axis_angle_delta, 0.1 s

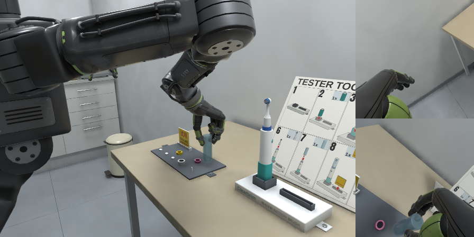R 473 -141 93, 0 0 -100, 100 -1 0, 21, tips 15 29 124, 24 65 125, 6 64 125, -10 40 63, -21 40 57. L 356 470 251, 0 0 -100, -100 0 0, 96, tips 15 12 123, 21 -106 124, 4 -106 125, -13 -107 122, -28 -104 102. Base. Camera 17 -721 379, 50 82 -28, 84 -53 -5

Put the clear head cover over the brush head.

right position: 0.3 -2.1 3.6; rotation: -0.08 -0.02 1.00 1.2; gripper: 0.6; thumb: 0.2 1.7 -0.5; index: -0.1 -1.0 -0.2; middle: 0.0 -0.8 -0.3; ring: 0.0 0.0 -0.2; little: 0.1 0.1 -0.2
left position: -0.1 0.0 0.0
base: 0.0 0.0 0.0
